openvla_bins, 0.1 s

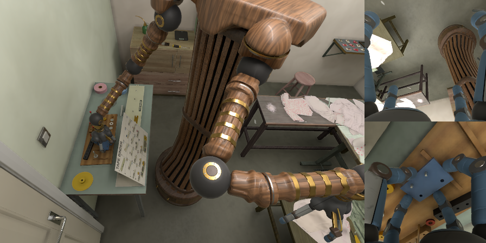R -566 164 1455, -10 63 77, -99 0 -13, 53, tips 0 -35 179, 55 0 178, 0 38 179, -54 0 178. L 461 322 742, -10 60 79, -90 28 -32, 195, tips 0 110 179, 110 0 179, 0 -110 179, -110 0 179. Base. Camera 1339, 10 -60 -79

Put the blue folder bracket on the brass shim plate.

128 128 128 128 128 128 25 128 131 127 124 128 127 128 124 127 131 128 127 128 128 128 128 128 128 255 128 128 128 128 128 128 128 128 128 128 128 128 128 128 128
